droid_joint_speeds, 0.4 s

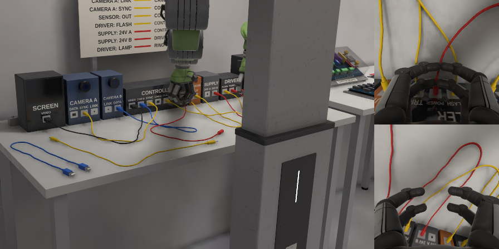R joints 28 -20 81 50 57 -145 -86, 438 -391 73, 0 0 -100, -42 91 0, 40, tips 18 -28 131, 18 28 130, -18 28 131, -18 -28 131. L joints -36 51 11 32 143 113 89, 577 -157 33, 2 -1 -100, -1 100 -1, 0, tips 19 13 132, 18 0 131, -18 -8 132, -18 8 132. Torso joints 721. Base. Camera -959 972 551, 76 -57 -30, -60 -80 2

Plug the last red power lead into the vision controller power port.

[0.00, 0.00, 0.00, 0.00, 0.00, 0.00, 0.00, 0.68, 0.000, 0.000, 0.000, 0.000, 0.000, 0.000, 0.000, 0.000, 0.000, 0.000, 0.000, 0.000, 0.00, -0.01, 0.00, 0.00, 0.00, 0.00, 0.00, 0.85, 0.000, 0.054, 0.019, 0.000, -0.087, 0.026, 0.000, -0.076, 0.026, 0.000, 0.077, 0.026, 0.000, 0.000, 0.000, 0.000]
